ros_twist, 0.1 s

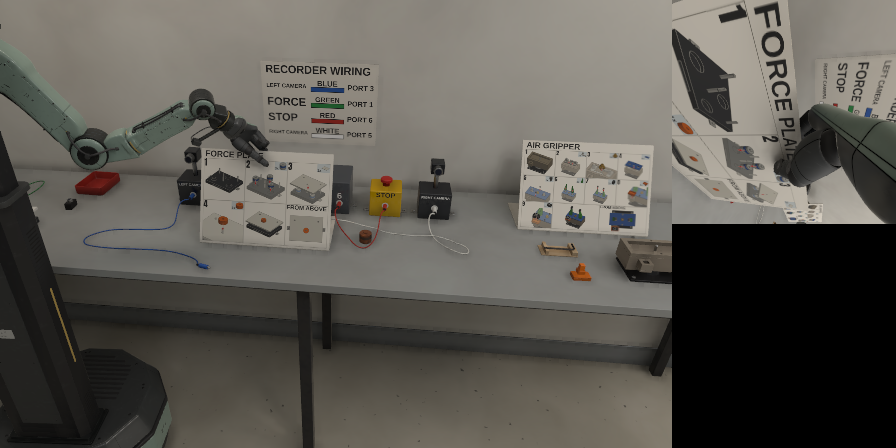R 250 -685 1067, -24 -71 -67, 96 -7 -27, 0, tips 19 46 148, 30 60 150, 7 63 149, -13 51 67. Base. Camera -1243 -957 1720, 86 3 -51, 3 -100 0

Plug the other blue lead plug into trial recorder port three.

twist: {linear: {x: -0.072, y: 0.008, z: 0.038}, angular: {x: -0.05, y: -0.11, z: 0.01}}
gripper: {position: 0.000}
thumb: {thumb_x: 0.000, thumb_y: 0.000, thumb_z: 0.000}
index: {index_x: 0.000, index_y: 0.000, index_z: 0.000}
middle: {middle_x: 0.000, middle_y: 0.000, middle_z: 0.000}
ring: {ring_x: 0.000, ring_y: 0.000, ring_z: 0.000}
cmd_vel: {linear: {x: 0.000, y: 0.000}, angular: {z: 0.00}}
